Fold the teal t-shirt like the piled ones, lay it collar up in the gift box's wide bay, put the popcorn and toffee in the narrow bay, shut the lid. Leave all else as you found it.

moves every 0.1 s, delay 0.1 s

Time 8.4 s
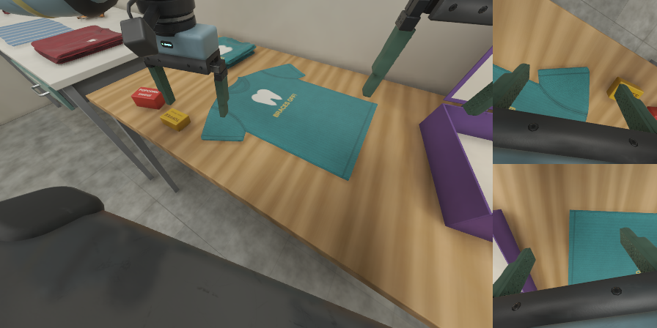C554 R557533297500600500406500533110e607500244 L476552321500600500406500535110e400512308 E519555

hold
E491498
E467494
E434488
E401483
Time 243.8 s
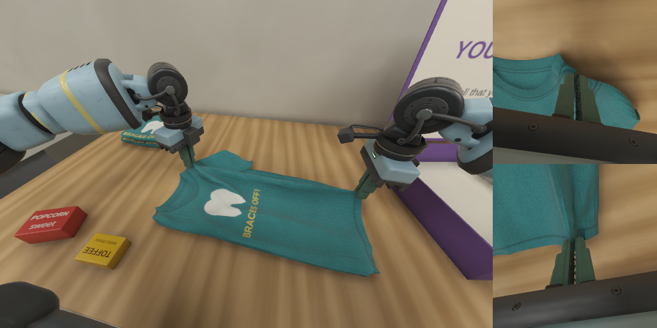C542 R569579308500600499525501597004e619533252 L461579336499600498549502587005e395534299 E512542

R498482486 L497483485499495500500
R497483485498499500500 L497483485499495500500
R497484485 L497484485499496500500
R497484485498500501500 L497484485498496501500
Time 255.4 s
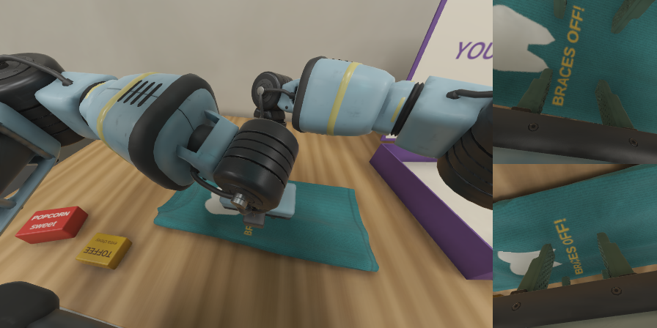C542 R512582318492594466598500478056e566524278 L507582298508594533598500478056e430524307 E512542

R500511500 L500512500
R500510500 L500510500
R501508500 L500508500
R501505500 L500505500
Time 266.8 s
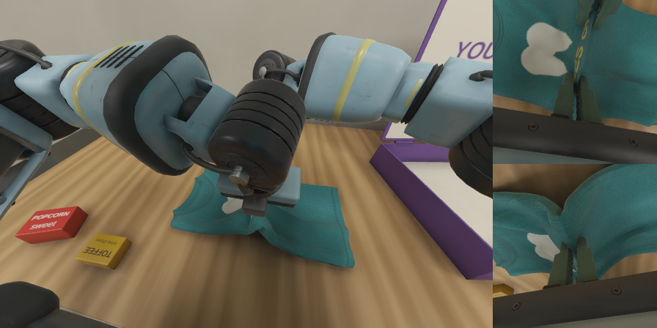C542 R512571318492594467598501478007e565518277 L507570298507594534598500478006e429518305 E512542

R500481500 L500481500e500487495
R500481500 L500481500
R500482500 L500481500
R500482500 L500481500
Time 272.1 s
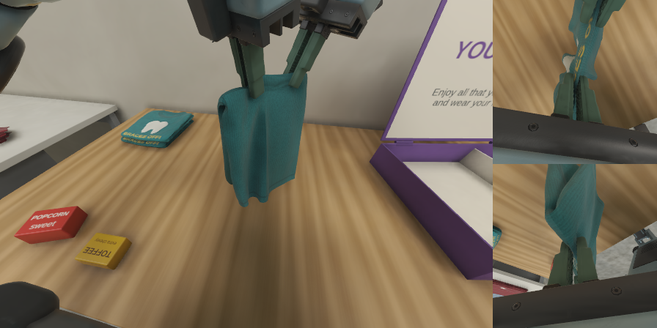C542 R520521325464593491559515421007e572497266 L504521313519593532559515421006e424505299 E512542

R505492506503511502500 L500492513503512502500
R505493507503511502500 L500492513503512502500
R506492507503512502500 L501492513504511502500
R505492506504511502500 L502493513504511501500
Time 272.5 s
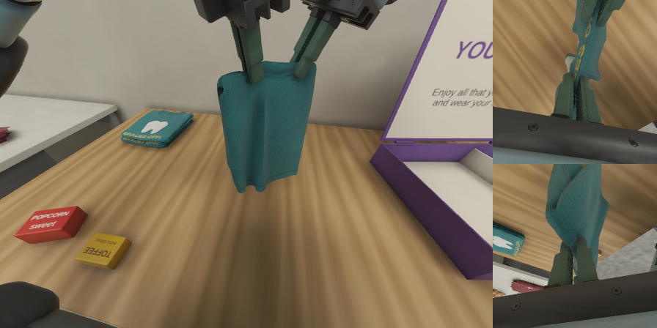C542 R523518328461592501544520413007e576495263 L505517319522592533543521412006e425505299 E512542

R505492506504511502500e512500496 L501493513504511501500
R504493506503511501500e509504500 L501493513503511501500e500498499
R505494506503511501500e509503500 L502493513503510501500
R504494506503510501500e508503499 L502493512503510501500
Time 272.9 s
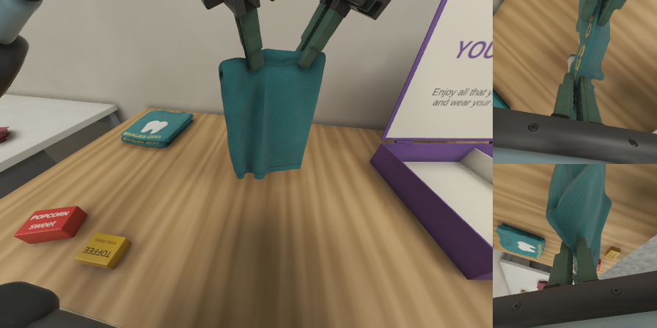C542 R525515331460591513528526408007e581495262 L506514325526591533528526408006e425504299 E512542

R504494505503510501500e506502501 L502494512503510501500
R504494505502509500500e505504500 L502495512503510501500
R504494506503509500500e504504501 L502495512503510501500
R503495506503509500500e505505500 L502495511503510500500
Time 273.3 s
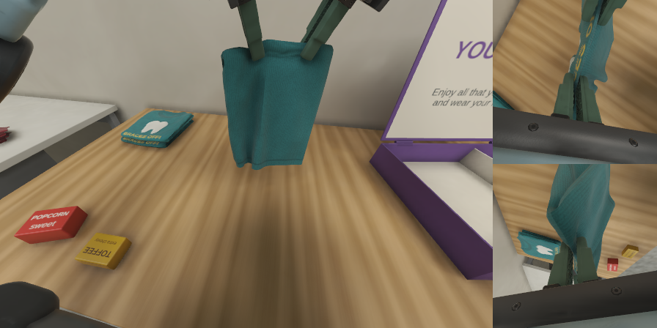C542 R526512333462590523515530406007e583497262 L507512330529590533514530406006e426505300 E512542

R503496504502509501500e504503501 L502495511502509500500
R503496504502508501500e504501499 L502495510502508500500
R503497504502507500500e502499498 L502497508502507500500
R502497503501506500500e501499499 L502497506502505500500
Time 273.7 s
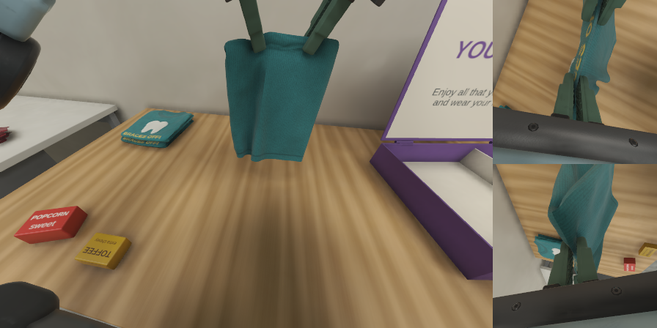C542 R528511335464589530503533406007e584498262 L508510334534589532502533406006e427505300 E512542

R502497502501504500500 L501498505501504500500
R501498501501503500500e500503503 L501499504
R501500501e500505503 L500500502500502500500
hold
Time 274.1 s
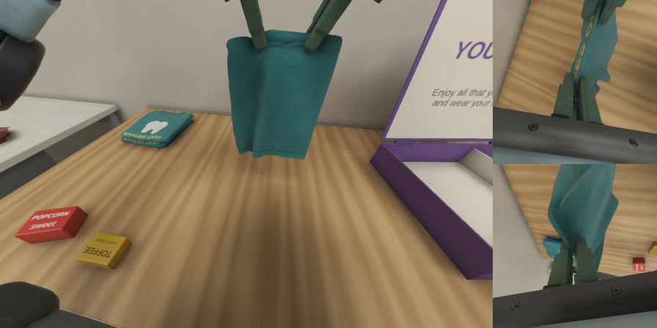C542 R528510336466588532498534406007e585499263 L508509336535588531498534406006e428506300 E512542

hold
hold
hold
hold
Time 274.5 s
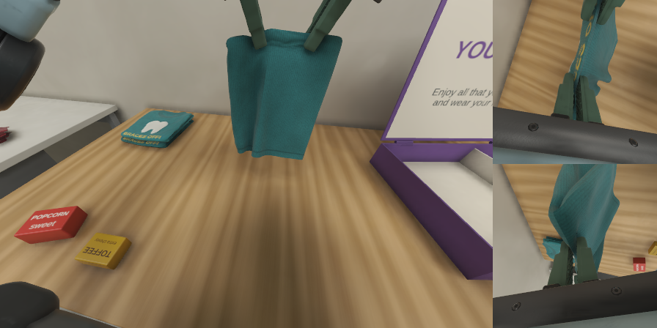C542 R528510336466588532498534406007e585499263 L508509336535588531497534406006e428506300 E512542

hold
hold
B500498500
B500495500
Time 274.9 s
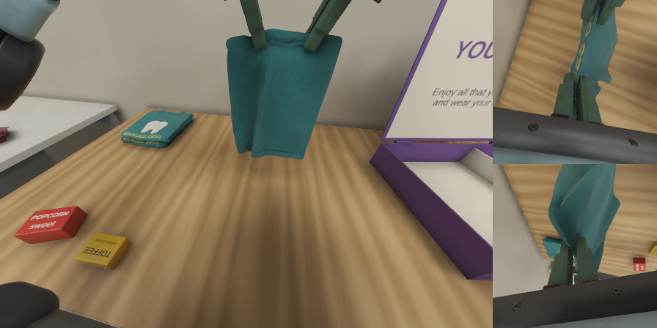C542 R528510336466588532498534406007e585499263 L508509336535588531497534406006e428506300 E512542

B500492500
B501489500
B501486500
B501484500
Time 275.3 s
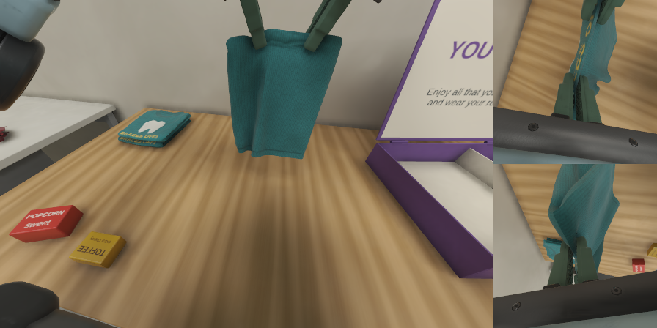C542 R528510336466588532498534406007e585499263 L508509336535588531497534406006e428506300 E512542

B501481500
B501479500
B501476500
B501474500
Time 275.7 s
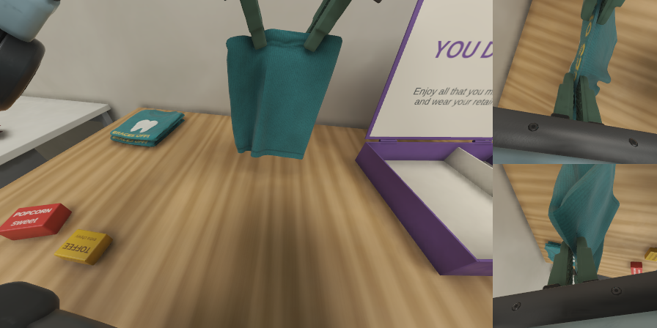C542 R528510336466588533498534406007e583499263 L508509336535588531497534406006e427506300 E512542

B501472501
B501471501
B502469500
B502467500
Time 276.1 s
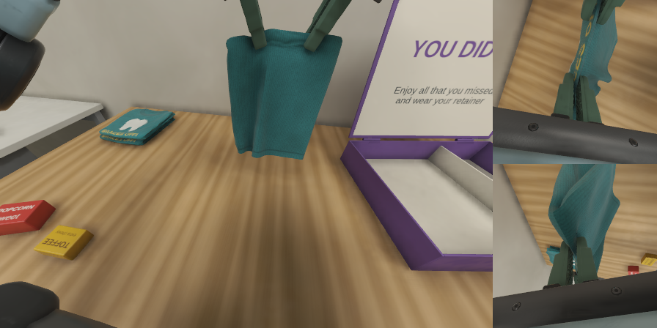C542 R528510336466588533498534406007e585499263 L508509336535588531497534406006e428506300 E512542

B502465500
B502464500
B501463500
B501463501
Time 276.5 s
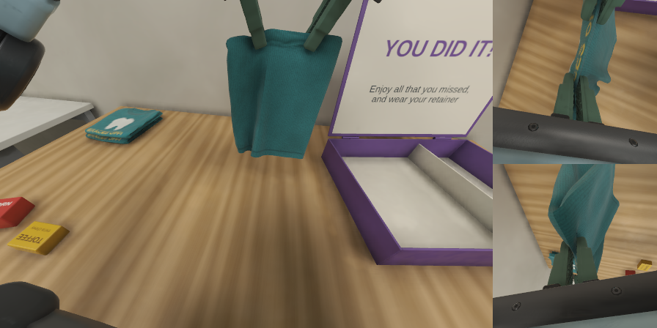C542 R528510336466588532498534406007e585499263 L508509336535588531497534406006e428506300 E512542

B502462501
B502461500
B502461500
B502460500
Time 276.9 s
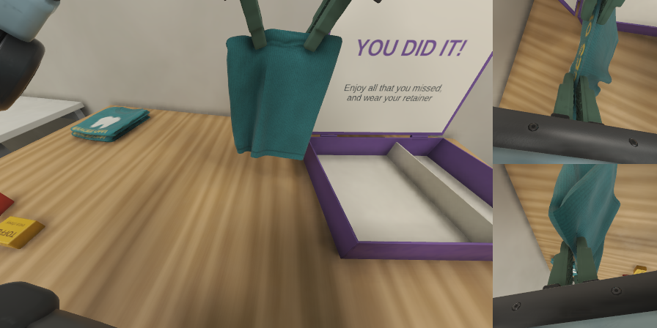C542 R528510336466588532498534406007e585499263 L508509336535588531497534406006e428506300 E512542

B502460500
B502461500
B502461500
B502462501
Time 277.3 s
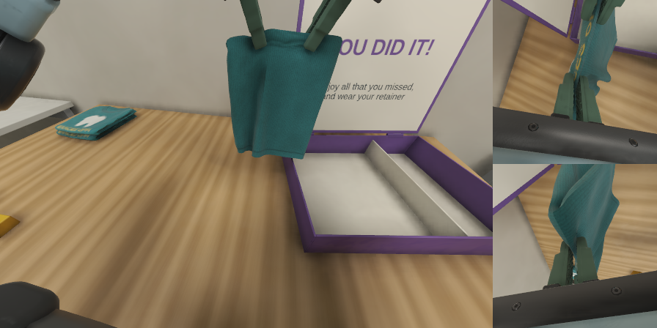C542 R528510336466588532498534406007e585499263 L508509336535588531497534406006e428506300 E512542

B502463501
B501464500
B501466500
B502467500
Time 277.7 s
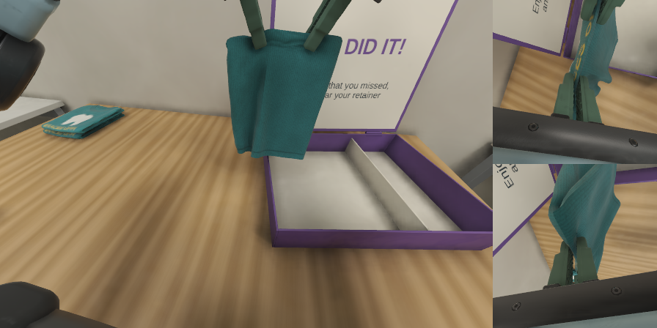C542 R528510336466588532498534406007e585499263 L508509336535588531497534406006e428506300 E512542

B502469500
B501470500
B501472500
B501474500
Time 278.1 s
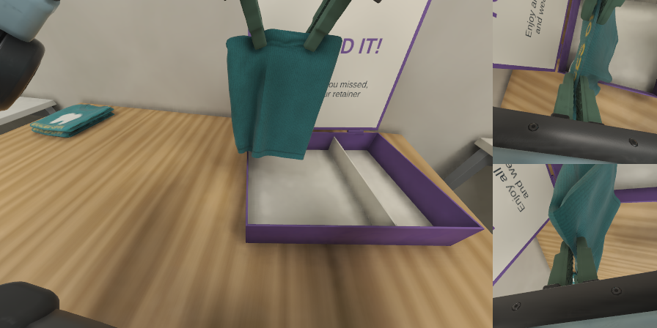C542 R528510336466588533498534406007e585499263 L508509336535588531497534406006e428506300 E512542

B501477500
B501479501
B501481501
B501483500
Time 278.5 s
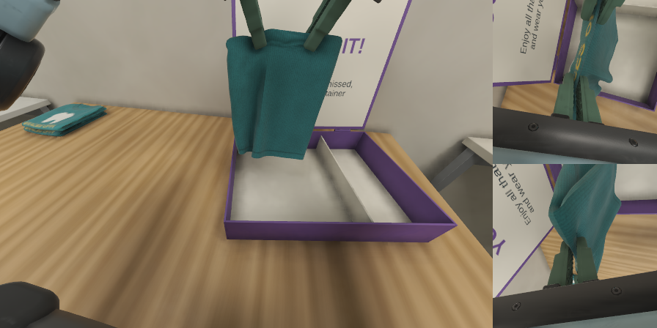C542 R528510336466588532498534406007e585499263 L508509336535588531497534406006e428506300 E512542

B501486500
B501489500
B500492500
B500495500
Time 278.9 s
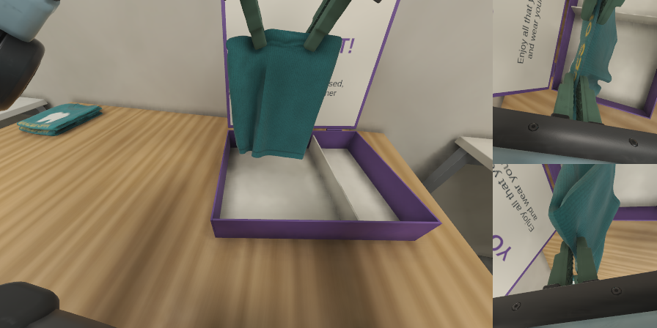C542 R528510336466588532498534406007e585499263 L508509336535588531497534406006e428506300 E512542

hold
hold
hold
hold
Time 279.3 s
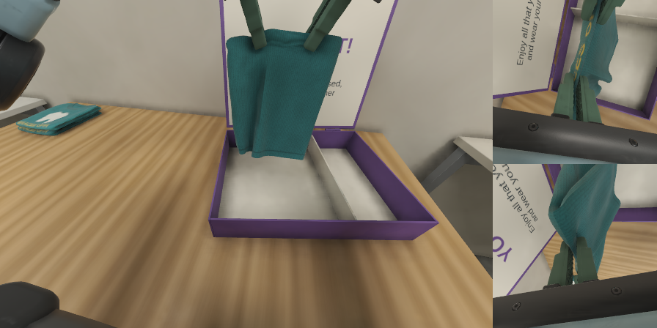C542 R528510336466588532498534406007e585499263 L508509336535588531497534406006e428506300 E512542

hold
hold
hold
hold
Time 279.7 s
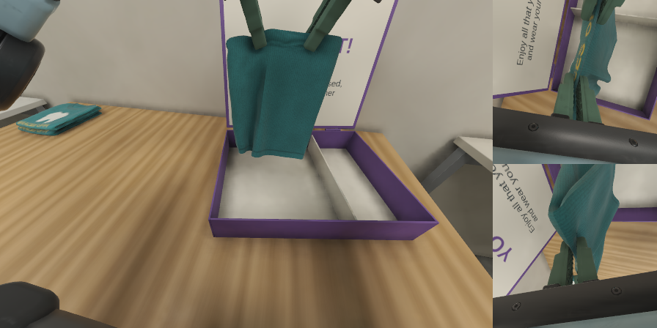C542 R528510336466588532498534406007e585499263 L508509336535588531497534406006e428506300 E512542

hold
hold
R500500500
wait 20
R501500502 L500500502
R501499504501501500500 L500500505501500500500
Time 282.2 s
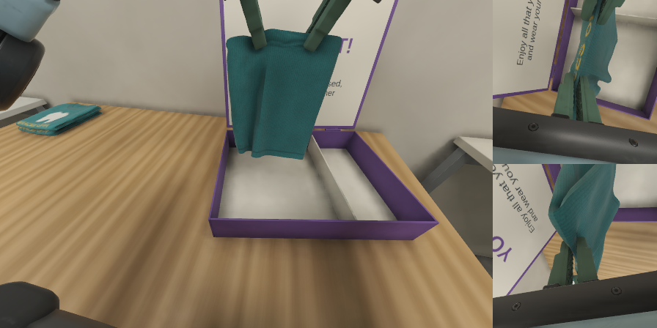C542 R528510336466588533498534406007e584499263 L508509336535588531497534406006e428506300 E512542

R501500506502502499500 L501500507502500500500
R502500509503501499500 L501500509503500500500
R502501512503500500500 L502501513503500500500
R503503515503500500500 L502502515504500500500
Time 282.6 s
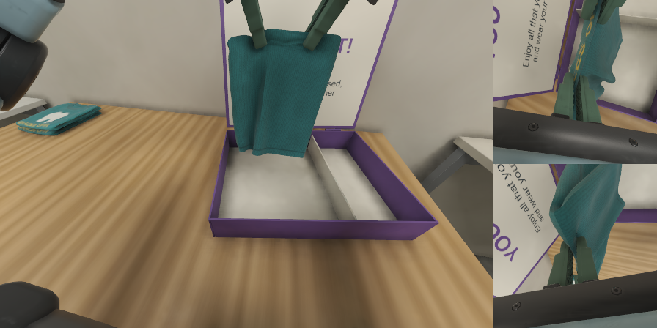C542 R529510340467587536497537407007e583499264 L509509341536587534498537407006e429506300 E512542

R503503516504500500500 L502503516504500500500
R502503515504500500500 L502503515504500500500
R502504514504500500500 L502504514504500500500
R502505514504500500500 L501505514504500500500
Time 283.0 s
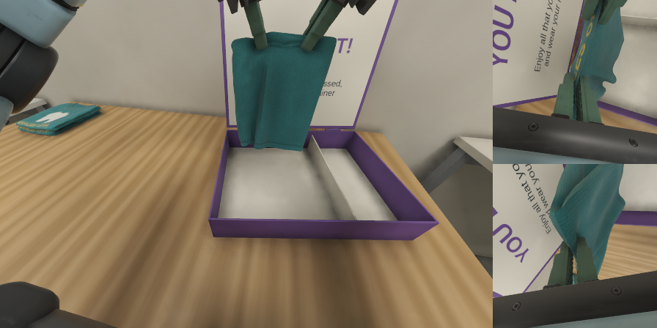C542 R530511346467585540497542409007e582500265 L510511346536585538498542409006e430507301 E512542

R503507514504500500500 L501507514504500500500
R502508514504500500500 L502509514504500500500
R502511514503500500500 L502511514503500500500
R502512513503500500500 L501512513503500500500
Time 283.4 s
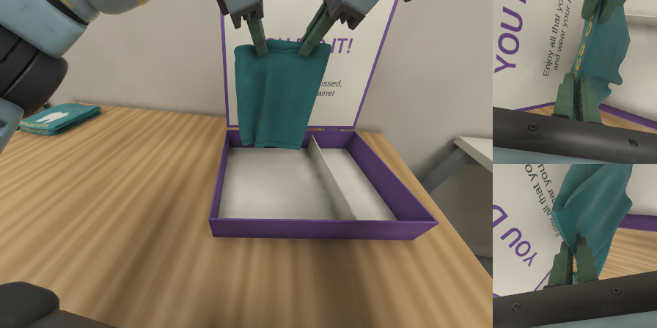C542 R531515353467583545498547412007e581504267 L511515353536583543498547412006e431510302 E512542

R501513511 L501513511503500500500
R501513509502500500500 L500513509
R501514507 L500513506501500500500
R501514505 L500513505
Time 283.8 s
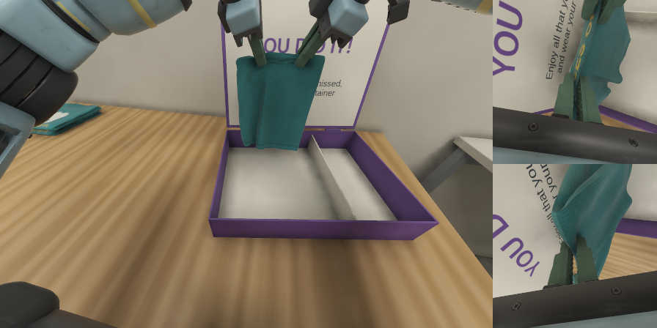C542 R531521357467581548498550413007e582507268 L511521357536581546498550413006e430513303 E512542

R501514504 L500514504
R501513504 L500514504
R501513503 L500514503
R500513502 L500513502
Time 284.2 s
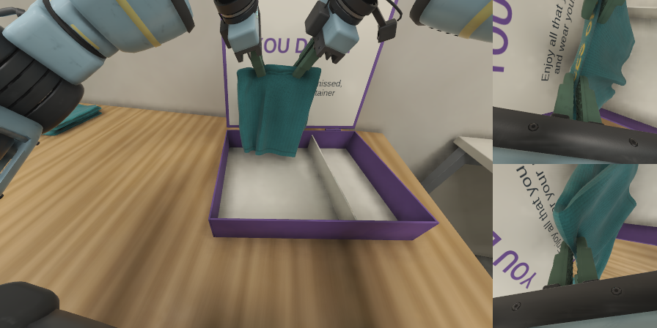C542 R532527359467581548498550413007e584510269 L512527359536581546498550413006e428517305 E512542

R500512501 L500511502
R500509500 L499509501
R500506500 L499507500
R500504500 L500504500
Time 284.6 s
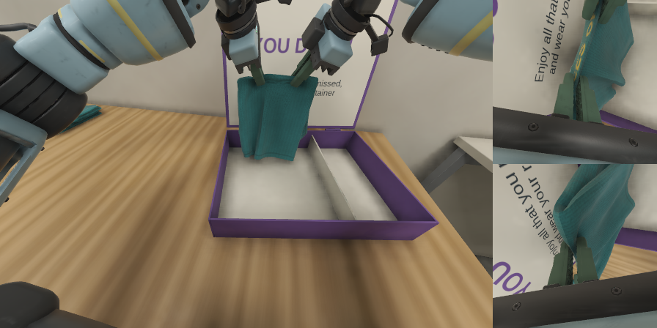C542 R531532359467581548498550413007e585512270 L512531360536581546498550413006e427519305 E512542

hold
hold
hold
hold
hold
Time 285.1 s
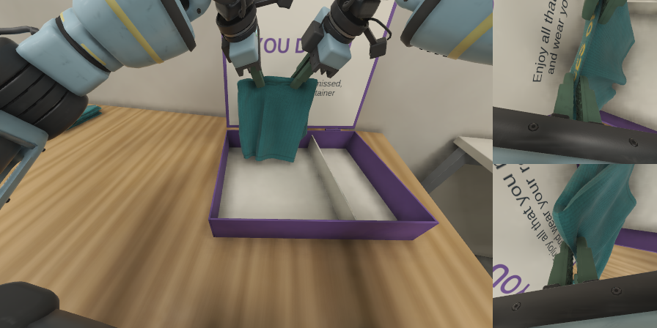C542 R531532359467581548498550413007e586512270 L512531360536581546498550413006e427519305 E512542

hold
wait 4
R501501500 L500501499501500501500
R502502500501501499500 L500502499
R502504499 L500504499
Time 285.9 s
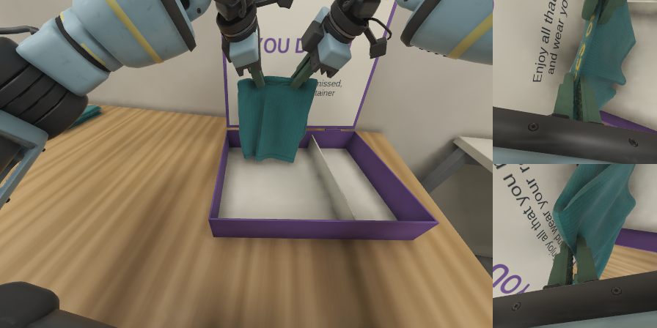C542 R532532359467581548498550413007e586512269 L512532359535581546498550414006e427519305 E512542

R501506499 L500506499
R500509498 L500508498
R500510497 L499510497
R500511495 L499512495
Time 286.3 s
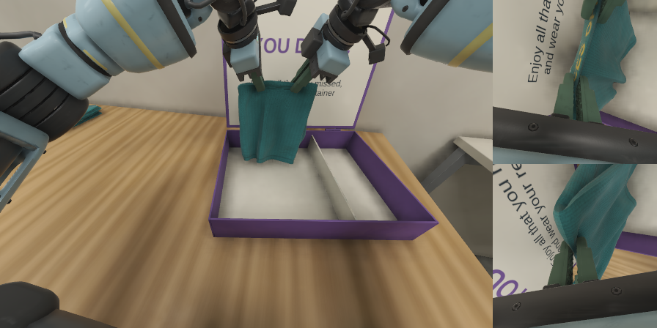C542 R532536358468581549497550414007e588514269 L512535359535581546498550414006e426521306 E512542

R501512493 L499512494
R500511490499500500500 L500511490
R500510487498500500500 L500510487499501500500
R500510484498500500500 L499510484498500501500
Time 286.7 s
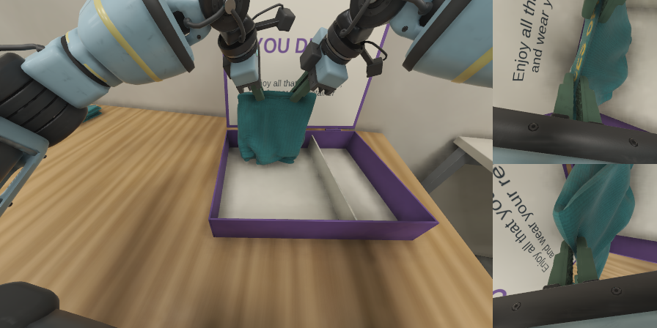C542 R532540355468582548497550413007e593515268 L512540355536581546497550414006e423524306 E512542

R500510482497500500500 L499509482497500501500
R501510482497500500500 L500509482497500500500
R501510483497500500500 L500510483497500500500
R500511483497500500500 L499511484497500500500
